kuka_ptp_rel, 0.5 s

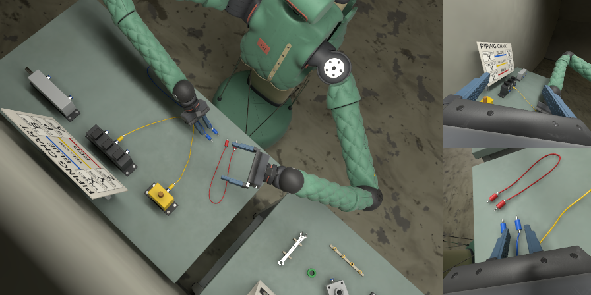R joints 114 46 -122 134 -88 27 0, 562 -17 51, 8 66 -75, 99 -12 0, 31. L joints 58 56 -30 122 -71 42 -17, 695 171 380, 36 -93 -7, -93 -36 -3, 110. Torso joints 578. Camera 1049 240 1634, -28 -9 -95, -63 77 11

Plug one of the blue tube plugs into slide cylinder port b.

R: PTP_REL {A1 -0.74, A2 -0.87, A3 -0.14, A4 -0.46, A5 -1.48, A6 -0.50, A7 1.17}
L: PTP_REL {A1 0.00, A2 -0.02, A3 0.01, A4 -0.06, A5 0.03, A6 0.03, A7 -0.04}
